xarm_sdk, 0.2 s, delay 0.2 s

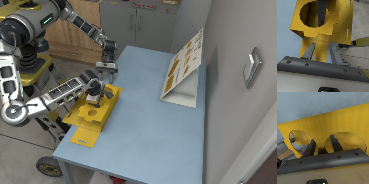R 387 -160 823, 6 34 -94, -8 -94 -34, 48. L 382 -42 841, 1 -58 -82, -98 16 -12, 51. Base. Camera 637 -871 1537, -7 76 -65, 99 14 6
right.set_servo_cartesian([387.4, -159.9, 823.3, -159.9, -1.7, -5.7])
right.set_gripper_position(374)
left.set_servo_cartesian([381.8, -42.1, 840.7, -171.4, -34.4, -104.0])
left.set_gripper_position(390)
base.move(0.0, 0.0, 0.0)

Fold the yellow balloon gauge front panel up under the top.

right.set_servo_cartesian([387.9, -160.4, 811.3, -159.2, -1.5, -5.8])
right.set_gripper_position(386)
left.set_servo_cartesian([311.0, -30.6, 846.2, -160.8, -13.2, -125.6])
base.move(-0.1, 0.0, 0.0)
